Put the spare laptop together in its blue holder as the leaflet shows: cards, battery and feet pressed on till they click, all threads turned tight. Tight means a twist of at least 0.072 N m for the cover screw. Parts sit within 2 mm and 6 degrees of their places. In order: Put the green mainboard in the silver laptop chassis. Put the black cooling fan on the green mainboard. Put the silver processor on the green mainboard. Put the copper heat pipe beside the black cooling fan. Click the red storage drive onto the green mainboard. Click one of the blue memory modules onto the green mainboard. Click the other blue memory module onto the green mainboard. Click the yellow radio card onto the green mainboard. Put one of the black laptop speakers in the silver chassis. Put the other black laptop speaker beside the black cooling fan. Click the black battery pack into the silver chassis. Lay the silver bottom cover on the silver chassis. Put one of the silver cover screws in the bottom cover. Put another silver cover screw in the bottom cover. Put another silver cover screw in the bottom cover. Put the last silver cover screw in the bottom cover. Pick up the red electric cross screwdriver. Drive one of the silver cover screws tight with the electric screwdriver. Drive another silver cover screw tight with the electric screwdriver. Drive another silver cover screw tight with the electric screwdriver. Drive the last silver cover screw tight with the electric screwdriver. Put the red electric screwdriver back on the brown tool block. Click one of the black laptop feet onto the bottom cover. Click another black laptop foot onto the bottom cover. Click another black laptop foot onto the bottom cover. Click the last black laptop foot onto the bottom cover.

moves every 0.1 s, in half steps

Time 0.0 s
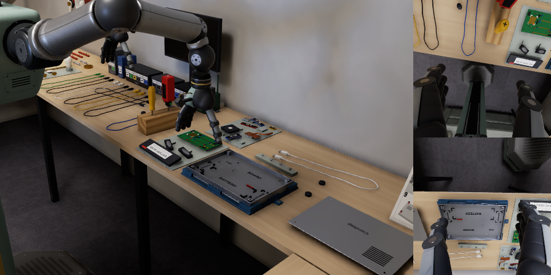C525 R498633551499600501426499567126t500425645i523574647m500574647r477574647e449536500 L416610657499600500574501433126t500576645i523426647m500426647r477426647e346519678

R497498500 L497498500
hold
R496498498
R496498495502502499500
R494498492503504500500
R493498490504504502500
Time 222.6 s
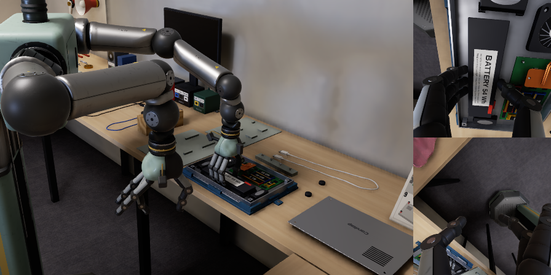C525 R478641461500600500402500482059t500461645i523602629m500538646r477603629e435557404 L520677558498600498574503568051t500536645i523467647m500467647r477467647e468576602

L497502502
hold
hold
hold
L497498502
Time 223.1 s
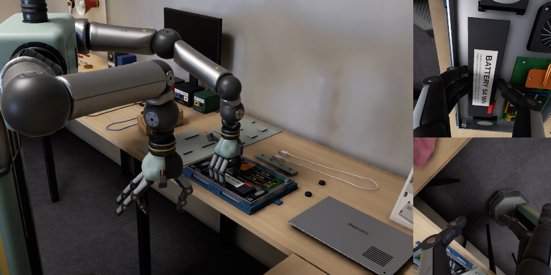C525 R478641461500600500402500482059t500461645i523602629m500538646r477603629e435557404 L521678558498600498574503568051t500536645i523467647m500467647r477467647e468577602

hold
hold
hold
L497494502
L497490502
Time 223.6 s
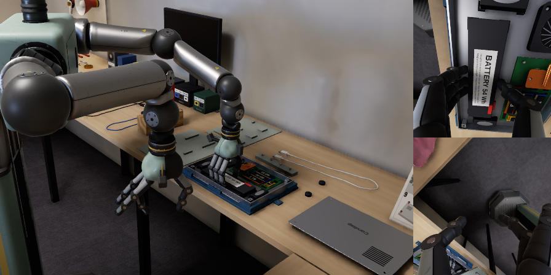C525 R478641461500600500402500482059t500461645i523602629m500538646r477603629e435557404 L521678558498600498574503568051t500536645i523467647m500467647r477467647e468577602

L497486502
L496486501
L496488501
hold
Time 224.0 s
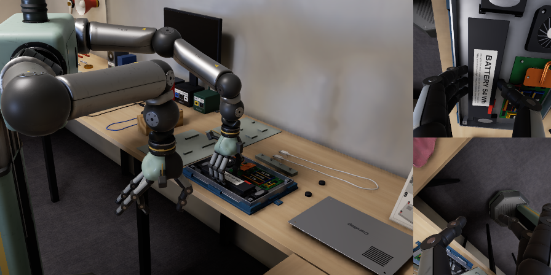C525 R478641461500600500402500482059t500461645i523602629m500538646r477603629e435557404 L520676558498600498574503568051t500536645i523467647m500467647r477467647e468576603

L498498501
L498500501
hold
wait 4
L498498501
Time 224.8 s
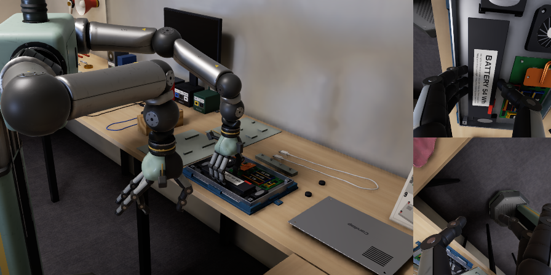C525 R478641461500600500402500482059t500461645i523602629m500538646r477603629e435557404 L520676558498600498574503568051t500536645i523467647m500467647r477467647e468576602

L498500501
L496502501
L496502501
L497504502
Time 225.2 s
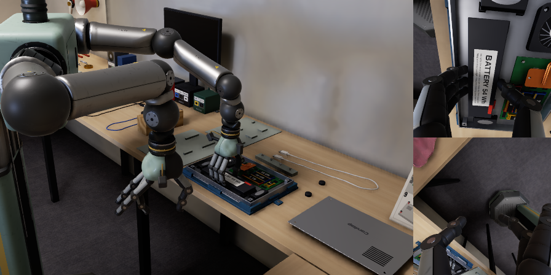C525 R478641461500600500402500482059t500461645i523602629m500538646r477603629e435557404 L520677558498600498574503568051t500536645i523467647m500467647r477467647e468576602

L498504501
hold
L497500502
hold
hold
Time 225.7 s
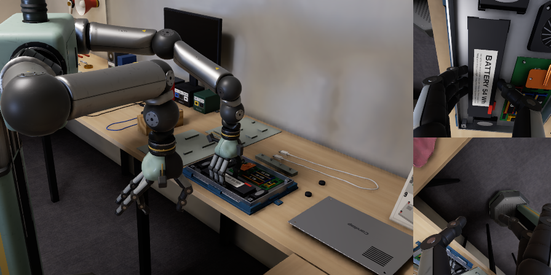C525 R478641461500600500402500482059t500461645i523602629m500538646r477603629e435557404 L521678558498600498574503568053t500537645i523467647m500467647r477467647e468577602

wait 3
Lt500494499i500504499m500503499r500503499
Lt500499500i500501500m500501500r500501500
Lt500501500i500499500m500499500r500499500
Li500499500
Lt500501500i500499500m500499500r500499500
Lt500501500i500498500m500498500r500498500
Lt500503500i500498500m500497500r500497500
Li500498500m500498500
L496496501t500501500i500498500m500498500
L496492501i500498500
L498484501t500499500r500499500
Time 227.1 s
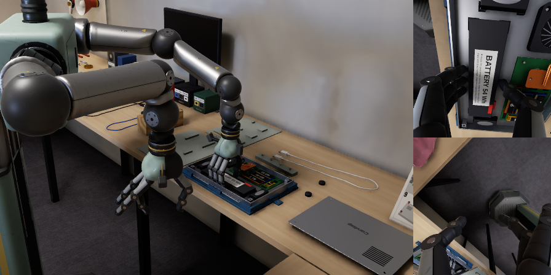C525 R478641461500600500402500482059t500461645i523602629m500538646r477603629e435557404 L520677558498600498574503568059t500540645i523464647m500463647r477463647e468577602

L498478501m500499500
L497480502
L497488502
hold
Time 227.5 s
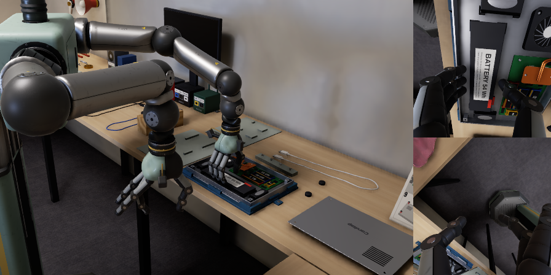C525 R478641461500600500402500482059t500461645i523602629m500538646r477603629e435557404 L520674558498600498574503568059t500540645i523463647m500463647r477463647e468575603

hold
Lt500498500i500502500m500502500r500502500
Lt500495500i500505500m500505500r500505500
Lt500491500i500509500m500509500r500509500
Lt500489500i500511500m500511500r500511500
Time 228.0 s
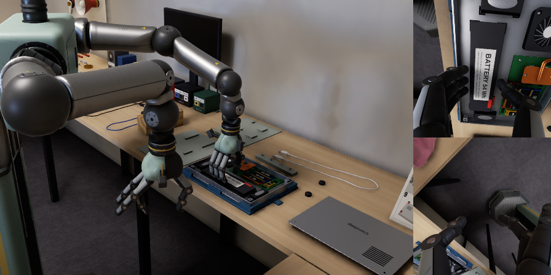C525 R478641461500600500402500482059t500461645i523602629m500538646r477603629e435557404 L520674558498600498574503568049t500535645i523468647m500468647r477468647e468575603

Lt500488500i500512500m500512500r500512500
Li500503500m500506500r500506500
Lt500489498i500506499m500506499r500505499
Lt500499500i500502500m500501500r500501500
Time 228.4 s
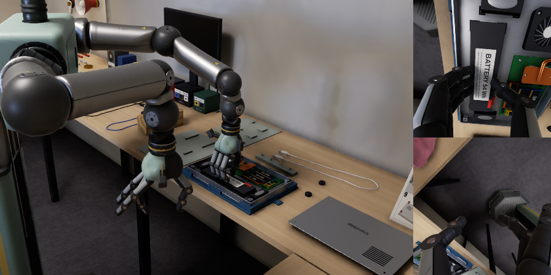C525 R478641461500600500402500482059t500461645i523602629m500538646r477603629e435557404 L520674558498600498574503568028t500524644i523476647m500477646r477477646e468575603

Lt500498500i500504500m500503500r500503500
Lt500491498i500505499m500505499r500505499
Lt500477491i500511496m500512496r500512496
Lt500499500i500501500m500501500r500501500
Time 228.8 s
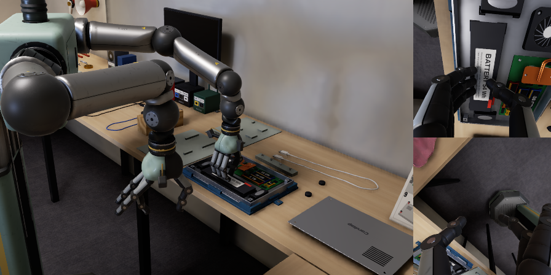C525 R478641461500600500402500482059t500461645i523602629m500538646r477603629e435557404 L520674558498600498574503568010t500512641i523484645m500485645r477484644e468575603

L498498501502500499500t500505502
L497500500502500496500
L497504500504500495500
L496508501
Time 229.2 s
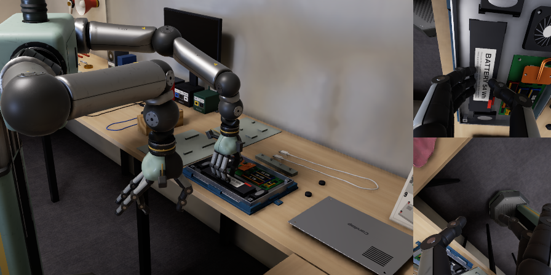C525 R478641461500600500402500482059t500461645i523602629m500538646r477603629e435557404 L521675558500600500574500568022t500520645i523480646m500481646r477480646e468575603

L497510502502500499500
L497512502
L497518502
L497522502i500499501m500499501
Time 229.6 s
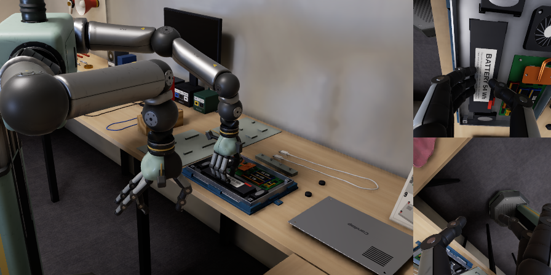C525 R477641461500600500402500482059t500461645i523602629m500538646r477603629e435556404 L520675558501600500574499568022t500521644i523481646m500481646r477481646e468575602

L498526504t500501501r500499501
L498530504i500498501m500498501
Lt500502501
L498530504i500498502
Lm500498502
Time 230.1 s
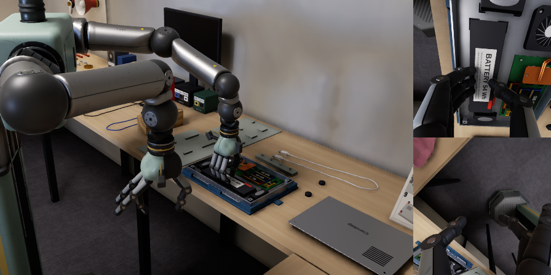C525 R477641461500600500402500482059t500461645i523602629m500538646r477603629e435556405 L520675558500600500574500568022t500521644i523481646m500481646r477480646e468576601

Li500498502
hold
L498522504m500497502r500499502
L498514504t500503502i500497503
L498504504r500498502
L497494502
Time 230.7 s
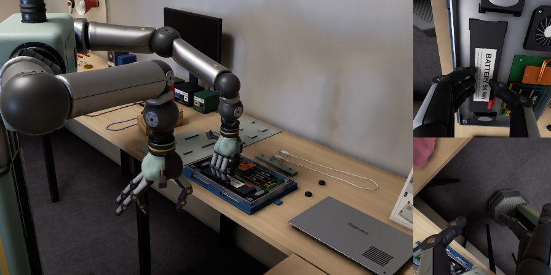C525 R478641461500600500402500482059t500461645i523602629m500538646r477603629e435556405 L521675558500600500574500568024t500522645i523481647m500480647r477480647e468576602

L497484502i500497501
L496472501t500499500m500500499r500500499
L494462502t500498499i500500499m500501499r500501499
L496462501i500502499
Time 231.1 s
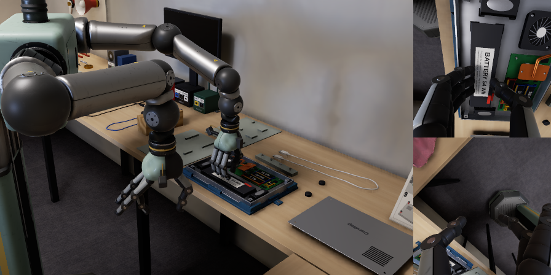C525 R478641461500600500402500482059t500461645i523602629m500538646r477603629e435557404 L520670558500600500574499568026t500523646i523478648m500479647r477480647e468572603

L498474501i500502499m500501500
hold
hold
hold
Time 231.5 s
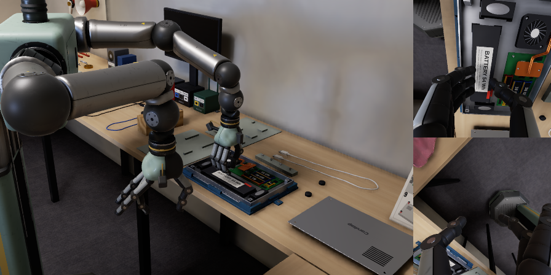C525 R478641461500600500402500482059t500461645i523602629m500538646r477603629e435557404 L520667558500600500574500568024t500522645i523480647m500480647r477480647e468571604

L497498502
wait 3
Rt500498501i500499501m500502501r500499501
Rt500489503i500492506m500511502r500492506
Rt500478504i500482513m500523503r500482513
Rt500470501i500476515m500527501r500475516
Rt500473498i500478512m500526498r500478512
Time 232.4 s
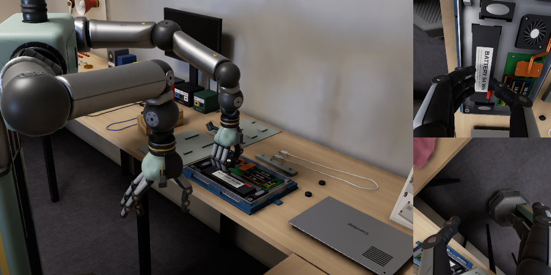C525 R478641461500600500402500482097t500443648i523588640m500558650r477588640e435557404 L521667558500600500574500568024t500522645i523480647m500480647r477480647e468571604

hold
hold
Ri500498501
Rt500497499
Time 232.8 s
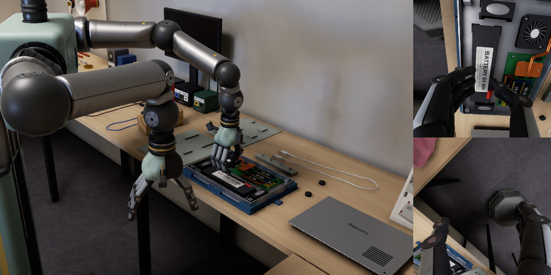C525 R478641461500600500402500482126t500427646i523574647m500573647r477574646e435557404 L521667558500600500574500568024t500522645i523480647m500480647r477480647e468571604

Rt500502499i500496500m500497499r500496500 L490496510500502500500e500490507
Rt500506500i500493500m500494500r500492501 L475490526500504500500e497474532
Rt500510500i500490500m500491500r500490500 L457484549500508500500e491464564
Rt500510500i500490500m500490500r500489500 L440480570500512500500
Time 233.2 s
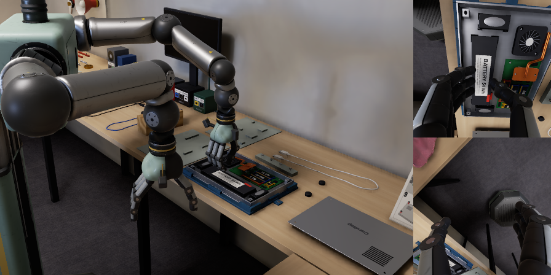C525 R478641461500600500402500482119t500431646i523567647m500567647r477567647e435557404 L516665563500600501576499565024t500522645i523480647m500480647r477480647e467565612

Rt500509499i500489499m500489499r500489499 L429478583500514500500
Rt500507499i500489499m500489499r500489499 L428476584500516500500
Rt500506500i500490500m500490500r500490500 L430478580498516501500
Rt500506500i500490500m500490500r500489500 L428478581498514501500
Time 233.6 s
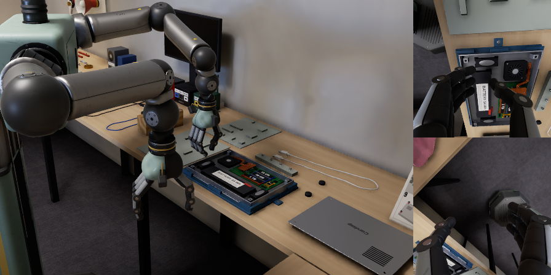C525 R478641461500600500402500482096t500440645i523554646m500554646r477553646e435557404 L501661581501600500583499556024t500522645i523480647m500480647r477480647e459560635

Rt500507500i500489500m500489500r500489500 L428476581501514502500
Rt500508500i500488500m500488500r500488500 L426476585501516502500e442474583
Rt500509500i500488500m500488500r500488500 L428478584501516502500
Rt500510499i500488500m500488500r500488500 L428478584501514502500
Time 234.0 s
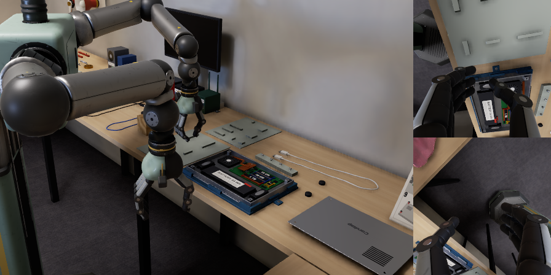C525 R478641461500600500402500482076t500448645i523541647m500541646r477540646e435557404 L486656598501600500588499547024t500522645i523480647m500480647r477480647e446555654

Rt500510500i500488500m500488500r500488500 L428478584501514502500
Rt500510500i500488500m500488500r500488500 L431476581500516500500
Rt500510500i500488500m500488500r500488500 L431478581500516500500
Rt500510500i500488500m500488500r500488500 L429478583501514502500e407486556
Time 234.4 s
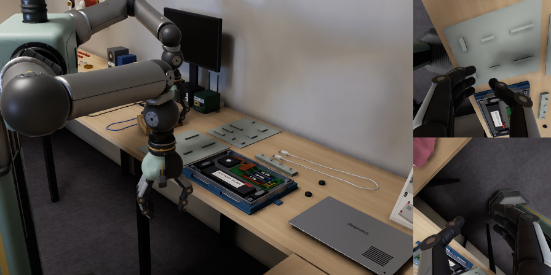C525 R478641461500600500402500482052t500458645i523527647m500527647r477526647e435557404 L471651616501600500593499536024t500522645i523480647m500480647r477480647e427554671

Rt500511500i500489500m500489500r500490500 L427478582501514502500e401482548
Rt500512500i500495500m500495500r500495500 L428476581501514502500e394502549
Rt500512500i500496500m500496500r500497500 L428478581501514502500e389522545
Rt500512500r500498500 L429478583501514502500e386530538
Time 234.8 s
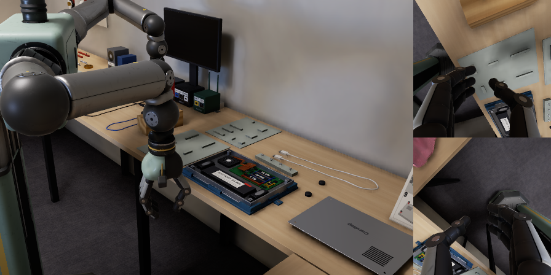C525 R478641461500600500402500482031t500470645i523518647m500518647r477518647e435557404 L455646634501600500597499526024t500522645i523480647m500480647r477480647e403555682

Rt500509500i500499500m500499500r500499500 L438480574501514502500e401528524
Rt500510497i500494498m500494498r500494498 L452484556501510502500e428512511
Rt500502500i500499500m500499500r500499500 L469490533501506502500e460496503
Rt500503500 Le483488500
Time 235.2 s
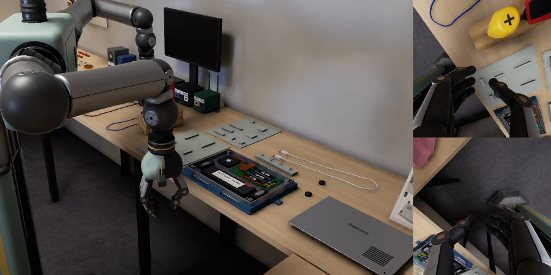C525 R478641461500600500402500482017t500480644i523515646m500515646r477514646e435556404 L445643647500600500598500518024t500522645i523480647m500480647r477480647e385559685

Rt500508498i500497499m500498499r500498499 L497498502
Rt500500501i500501500m500501500r500502500
Rt500501500m500501500r500501500
Rm500502501r500502501
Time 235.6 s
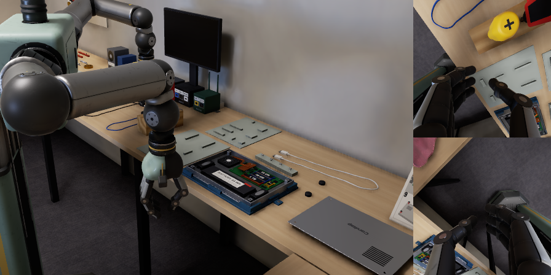C525 R478641461500600500402500482014t500483644i523514646m500515646r477515646e435557404 L444643647500600500598500518024t500522645i523480647m500480647r477480647e385558685

hold
R499500498 L499500498
R498500497
hold
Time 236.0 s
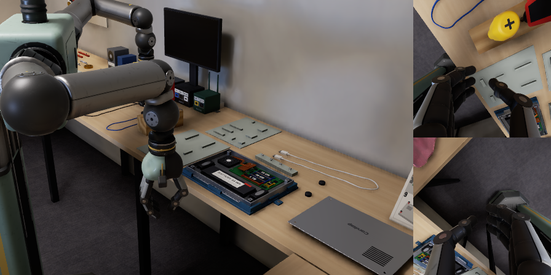C525 R478641461500600500402500482017t500482644i523516646m500516647r477516646e435557404 L444643647500600500598500518024t500522645i523480647m500480647r477480647e385558685

hold
hold
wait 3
B503500500
B513501500
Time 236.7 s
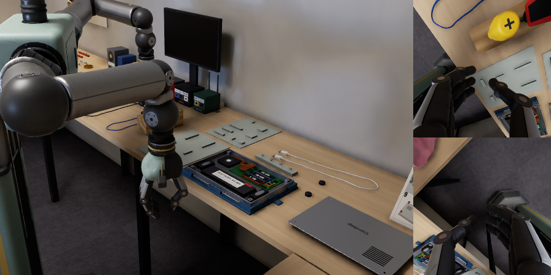C525 R478641461500600500402500482017t500482644i523516646m500516647r477516646e435557404 L445643647500600500598500518024t500522645i523480647m500480647r477480647e385558685

B527503500
B539505500
B545505500
B542504499
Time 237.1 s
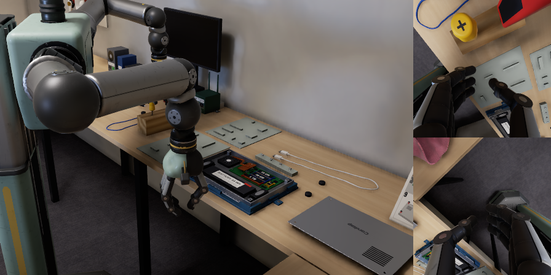C525 R492641465500600500402500482017t500482644i523516646m500516647r477516646e450557409 L459643651500600500598500518024t500522645i523480647m500480647r477480647e400558689

B533503499
B519502500
hold
hold
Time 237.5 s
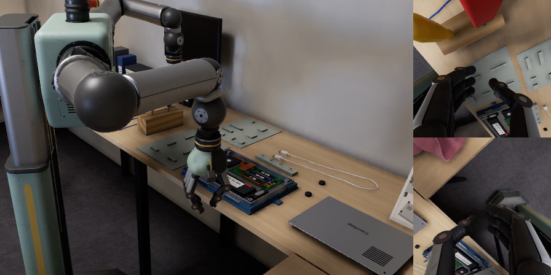C525 R502641468500600500402500482017t500482644i523516646m500516647r477516646e458558411 L469643654499600500598501518024t500522645i523480647m500480647r477480647e409558692

hold
R503500500
hold
hold
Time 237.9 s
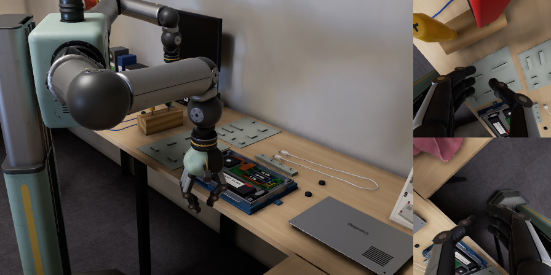C525 R501641468500600500402500482017t500482644i523516646m500516647r477516646e459557411 L468643654500600500598500518024t500522645i523480647m500480647r477480647e409558692

hold
hold
hold
hold
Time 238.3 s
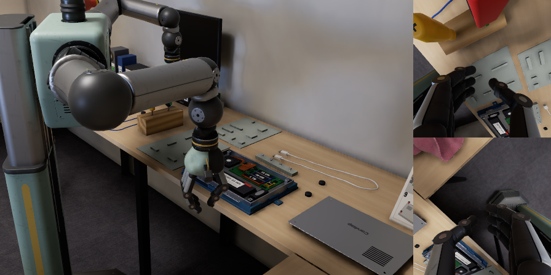C525 R501641468500600500402500482017t500482644i523516646m500516647r477516646e458557411 L468643654500600500598500518024t500522645i523480647m500480647r477480647e409558692

R517506512499506496500
R536512528497512492500
R557516543495520486500
R571520555494526482500e581462559
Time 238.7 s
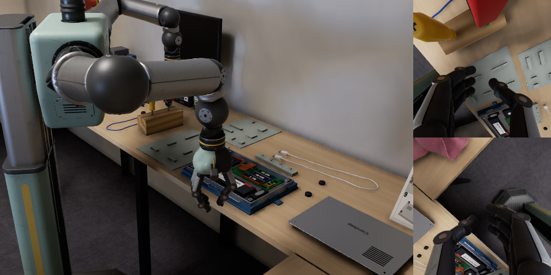C525 R509644473505600497401505491017t500482644i523516646m500516647r477516646e467551417 L468643653500600500598500518024t500522645i523480647m500480647r477480647e409558692

R574524559494528479500e587474570
R577526563494528479500
R577524560494528479500e587494583
R577524560494526479500e580512580
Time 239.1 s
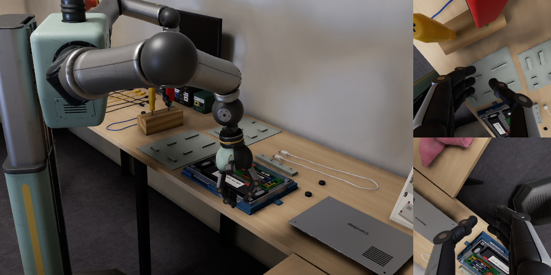C525 R524649485516598490402517509017t500482644i523516646m500516647r477516646e487546434 L468643654500600500598500518024t500522645i523480647m500480647r477480647e409558692

R577524560494526479500e575514591
R578524561494528479500e570510605
R578522561494528479500
R577524560494528479500
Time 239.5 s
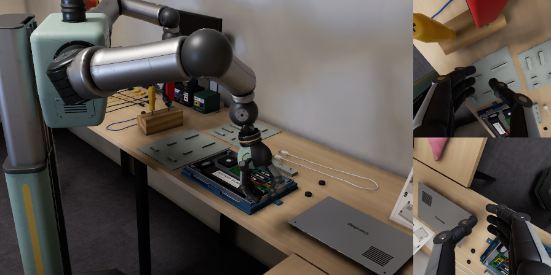C525 R544655500529594480411534530017t500482644i523516646m500516647r477516646e502549456 L468643654500600500598500518024t500522645i523480647m500480647r477480647e409558692

R576524558494528479500
R577524560493528478500
R578524561493526478500
R577524557494526479500
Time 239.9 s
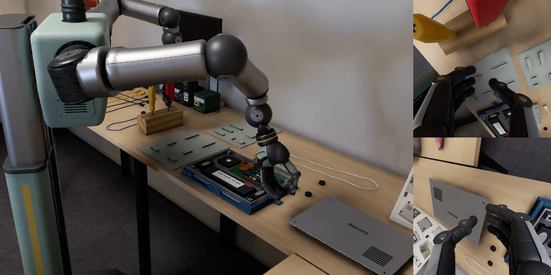C525 R562661513537587468425548546017t500482644i523516646m500516647r477516646e511557481 L468643654500600500598500518024t500522645i523480647m500480647r477480647e409558692

R579526556494528479500e509552626
R575524554493526480500
R559518546495520484500
R540512530496514488500
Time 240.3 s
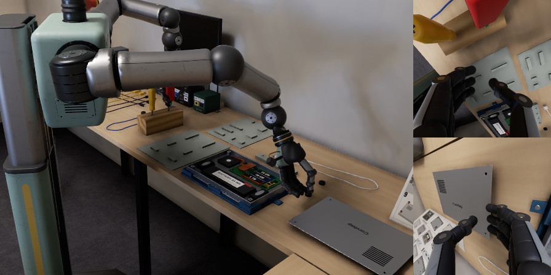C525 R578667526541581457442559556017t500482644i523516646m500516647r477516646e511569507 L468643654500600500598500518024t500522645i523480647m500480647r477480647e409558692

R522504513498508494500
R507498500500502497500
hold
hold
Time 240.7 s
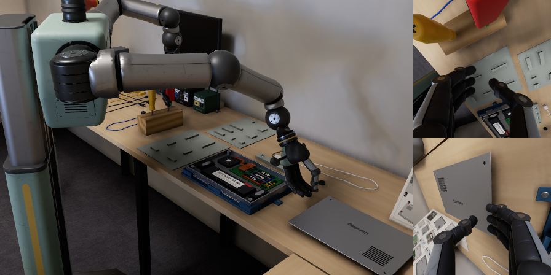C525 R581667527542579455446561558017t500482644i523516646m500516647r477516646e510573512 L468643654500600500598500518024t500522645i523480647m500480647r477480647e409558692

hold
R497498500
hold
hold
